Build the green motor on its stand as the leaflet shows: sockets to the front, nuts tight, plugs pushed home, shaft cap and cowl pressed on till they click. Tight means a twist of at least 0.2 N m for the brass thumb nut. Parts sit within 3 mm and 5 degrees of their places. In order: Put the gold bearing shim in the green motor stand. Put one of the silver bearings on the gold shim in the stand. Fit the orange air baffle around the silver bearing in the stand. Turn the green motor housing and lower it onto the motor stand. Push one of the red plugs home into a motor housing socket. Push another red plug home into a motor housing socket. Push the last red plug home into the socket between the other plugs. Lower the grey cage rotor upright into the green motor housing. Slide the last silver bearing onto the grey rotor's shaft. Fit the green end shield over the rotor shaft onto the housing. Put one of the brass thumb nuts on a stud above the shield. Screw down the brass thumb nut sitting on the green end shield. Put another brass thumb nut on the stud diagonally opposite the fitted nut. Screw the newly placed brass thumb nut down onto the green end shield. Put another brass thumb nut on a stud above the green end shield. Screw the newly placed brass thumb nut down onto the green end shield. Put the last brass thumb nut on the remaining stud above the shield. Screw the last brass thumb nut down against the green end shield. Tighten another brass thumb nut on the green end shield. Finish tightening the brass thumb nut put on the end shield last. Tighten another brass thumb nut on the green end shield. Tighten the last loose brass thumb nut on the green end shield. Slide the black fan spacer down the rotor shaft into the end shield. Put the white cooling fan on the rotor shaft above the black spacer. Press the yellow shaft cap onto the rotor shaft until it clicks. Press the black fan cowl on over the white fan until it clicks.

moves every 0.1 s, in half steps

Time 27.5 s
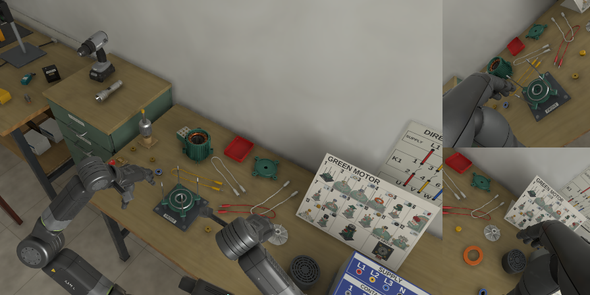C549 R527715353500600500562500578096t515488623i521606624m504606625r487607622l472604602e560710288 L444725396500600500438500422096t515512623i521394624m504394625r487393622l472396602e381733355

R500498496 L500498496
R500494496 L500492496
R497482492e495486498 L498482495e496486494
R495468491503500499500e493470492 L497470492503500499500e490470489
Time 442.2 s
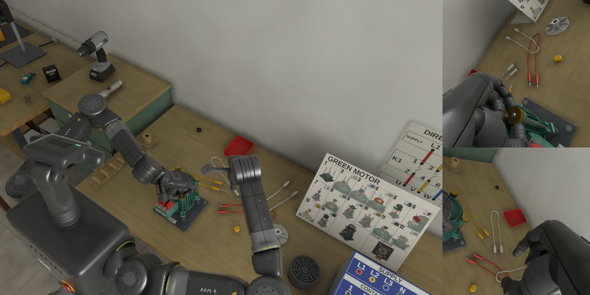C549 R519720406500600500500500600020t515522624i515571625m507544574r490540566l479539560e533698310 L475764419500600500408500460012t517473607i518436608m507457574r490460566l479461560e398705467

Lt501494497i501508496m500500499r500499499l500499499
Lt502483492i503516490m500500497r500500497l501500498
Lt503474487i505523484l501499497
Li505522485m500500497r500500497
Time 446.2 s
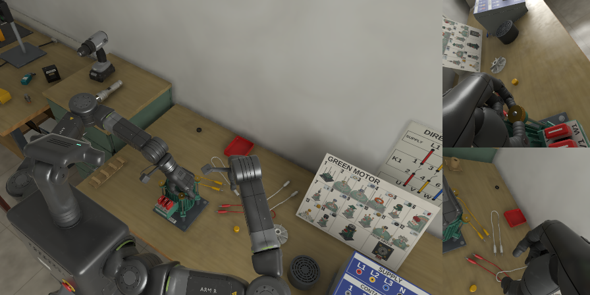C549 R519720406500600500500500600020t515522624i515571625m507544574r490540566l479539560e533698310 L476764419500600500409500541008t518469606i518438607m507455563r490458556l478458551e388708471

Lt501476485r500499500
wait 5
L496498498500500500500
hold
hold
hold
L498498499500500500500
hold
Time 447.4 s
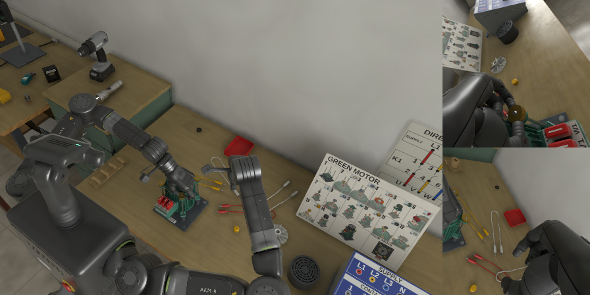C549 R518720406500600500500500600020t515522624i515571625m507544574r490540566l479539560e533698310 L476764419500600499409500540008t518469606i518437607m507455563r490457556l478458551e388708471

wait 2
Lt501482490i504520489
Lt500493497i501508497
Lt500501500i500501500
Lt500501500i500499500
Lt500502499i500499499
Lt499502499i500499499
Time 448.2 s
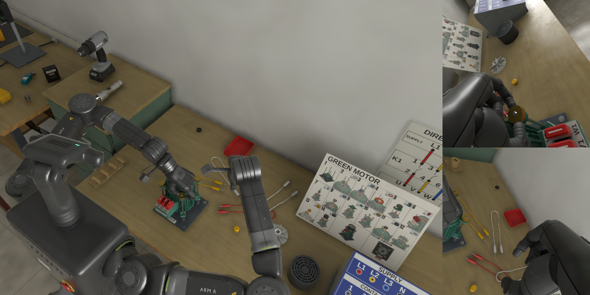C549 R519720406500600500500500600020t515522624i515571625m507544574r490540566l479539560e533698310 L476764419500600500409500541012t518471606i517435608m507455563r490457556l478458551e388708471

Lt499505500i500495499m500501502r500501501l500501501
Lt498508500i499492499m500501506r500502504l501502504
Lt498508500i499494500m500502507l500501503
Lt498506500i499498500m500501507r500501507l501502505
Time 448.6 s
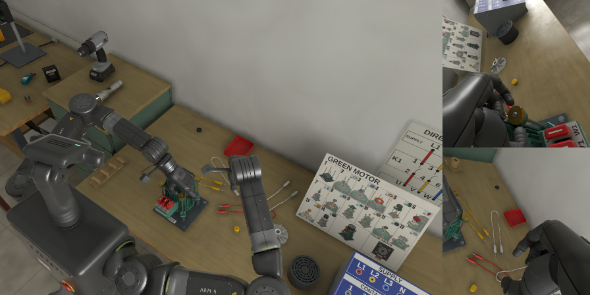C549 R519720406500600500500500600020t515522624i515571625m507544574r490540566l479539560e533698310 L476764419500600500409500541022t517479606i517428607m507457569r490459560l478459554e388708471

Lt498504500m500500506l500500503
Lr500500504l500500503
Lt500501500r500500502l500500502
Lr500500502
Lt500500501
Lt500499501l501500501
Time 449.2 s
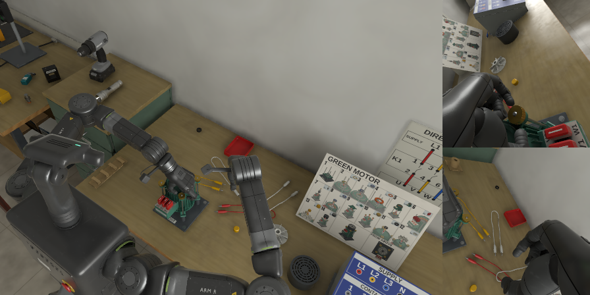C549 R518720406500600500500500600020t515522624i515571625m507544574r490540566l479539560e533698310 L476764419500600500409500541023t517481606i517428607m507457574r490459566l478460558e388708471

hold
Lt499498500
Lt498498500l500501501
hold
L498498499500490500500
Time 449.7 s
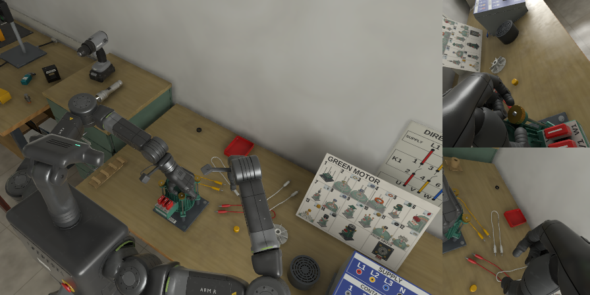C549 R518720406500600500500500600020t515522624i515571625m507544574r490540566l479539560e533698310 L476764419500600500408500540021t517479607i517428607m507457574r490459566l479461560e388708471

L496500498500464500500t498499500
L495500496500438500500t498499500
L496498494500424500500t500499500
L499496497501424498500
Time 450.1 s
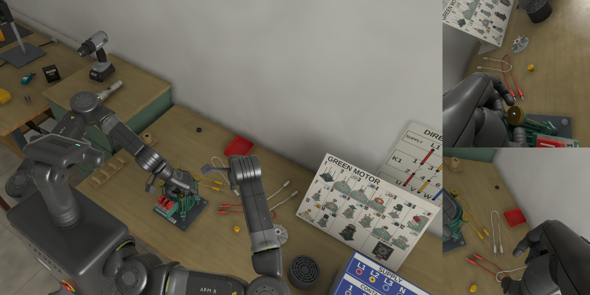C549 R518720406500600500500500600020t515522624i515571625m507544574r490540566l479539560e533698310 L476765419500600500400500497020t516478607i517428607m507457574r490459566l479461560e391705470

L499496497501422498500t501500500
L496496498501434498500
L495498498500462500500
L494500499
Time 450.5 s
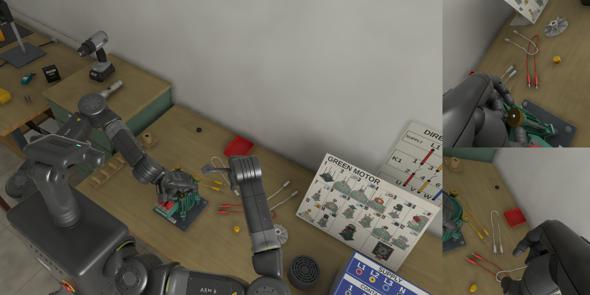C549 R519720406500600500500500600020t515522624i515571625m507544574r490540566l479539560e533698310 L476764418501600500408501461020t516478607i517428607m507457574r490459566l479461560e398704467

L494500499
hold
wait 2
Lt501496500i501504501
Lt501495500
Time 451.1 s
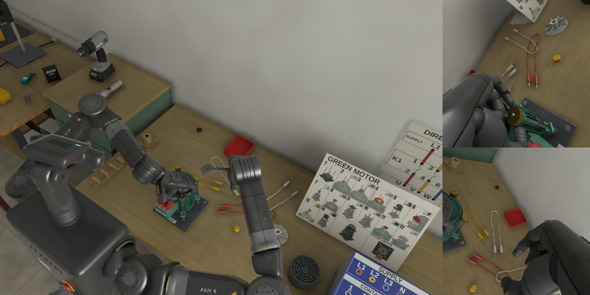C549 R519720406500600500500500600020t515522624i515571625m507544574r490540566l479539560e533697310 L475764418500600500408500461019t517477607i517429607m507457574r490459566l479461560e398704467

Li501505500
Li500505500
Lt500499500i500505500
Lt500498500i500505500
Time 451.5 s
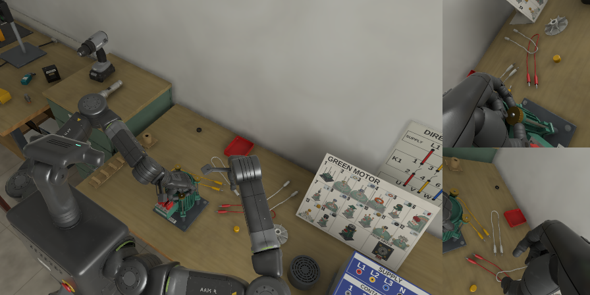C549 R519720406500600500500500600020t515522624i515571625m507544574r490540566l479539560e533697310 L475764419500600500408500461011t517472607i517436608m507457574r490459566l479461560e398704467

Lt500497500i500500499
Lt500498499i501504498
Lt501488494i503513493m500500498r500500498l500499498
Lt503479489i505522487m500500497r500500497l501500497
Lt503475486i505524484m500500497l501500497
Lm500500497r500500497l501499497
Lt503475486i506524485m500500497r500500497l501500497
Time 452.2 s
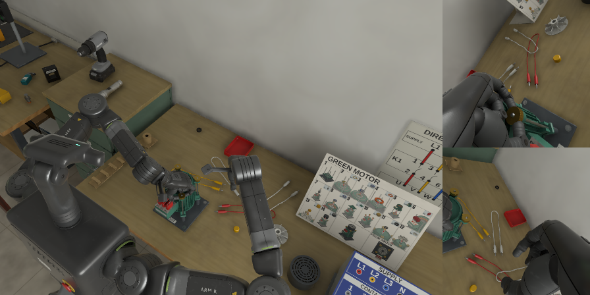C549 R519720406500600500500500600020t515522624i515571625m507544574r490540566l479539560e533697310 L475765419500600500408500461008t518470606i518438607m507456570r490460563l479461556e398704467

Lm500500497r500500497l500500498
Lm500500497r500500497l500500498
hold
Li506525483m500500497r500499497l500499498
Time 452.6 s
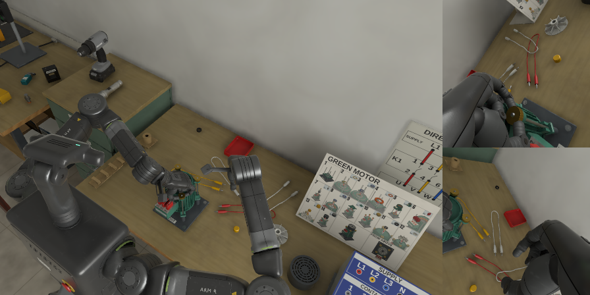C549 R518720406500600500500500600020t515522624i515571625m507544574r490540566l479539560e533697310 L475764419500600500408500461007t518469606i518437608m507456567r490460559l479460554e398704467

L498498499500506500500e498492499
L498498499500520500500
L498498499500532500500m500499498r499499498l500499499
L498498499500538500500
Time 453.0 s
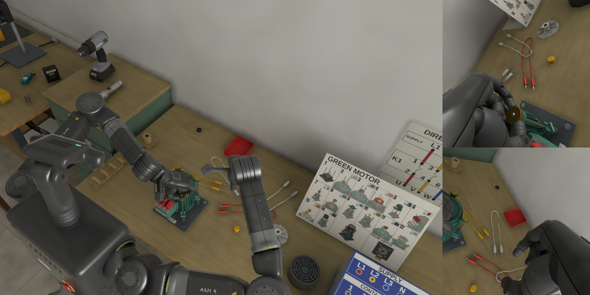C549 R518720406500600500500500600020t515522624i515571625m507544574r490540566l479539560e533698310 L475765419500600500404500472008t520469606i518437607m507456564r490459557l479459552e396704468

L498498499501536498500
L498498499500496500500
hold
hold
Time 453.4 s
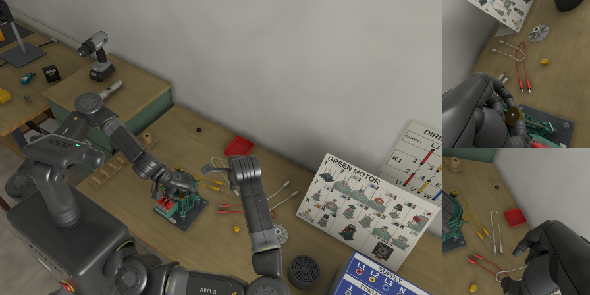C549 R519720406500600500500500600020t515522624i515571625m507544574r490540566l479539560e533698310 L476765418500600500402500478008t520469606i518438607m507455563r490458556l478459551e395705468

hold
hold
L497498503500512500500
L497498503500526500500t500476485r500499499
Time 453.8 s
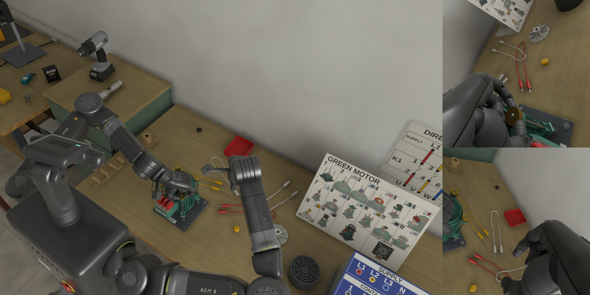C549 R519720406500600500500500600020t515522624i515571625m507544574r490540566l479539560e533697310 L475764418500600500402500481008t520469606i518438607m507455563r490458556l478459551e394705469

L498498504500534500500
L498498504500536500500e481498507
L498498504500536500500
L498498505500534500500
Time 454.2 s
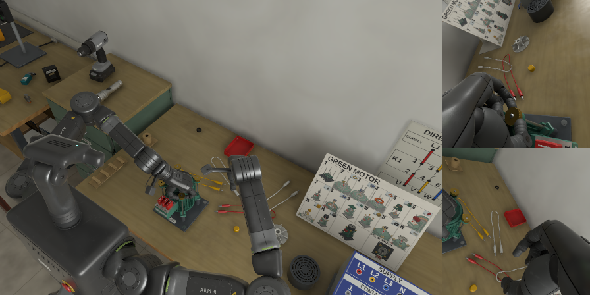C549 R518720406500600500500500600020t515522624i515571625m507544574r490540566l479539560e533698310 L476764418500600500400500506007t522469606i518438607m507455563r490457556l478459551e391705470

L498498505498526499500
L498498499500488500500
hold
Lt497479487i505521486
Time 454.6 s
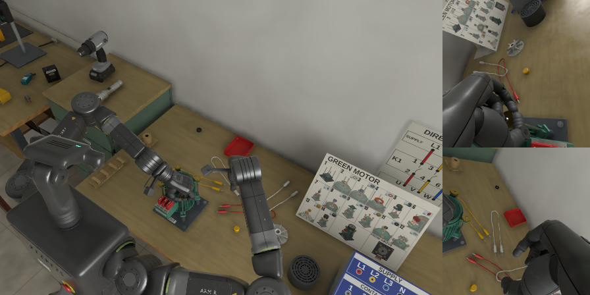C549 R519720405500600501500499600020t515522624i515571625m507544574r490540566l479539560e533698310 L476765416499600500400499507000t523459601i520447604m507455563r490457556l478459551e392705470

Lt499484491i504518489
Lt499483490i504518488
Lt499483489i504520487
Lt499481486i505521484
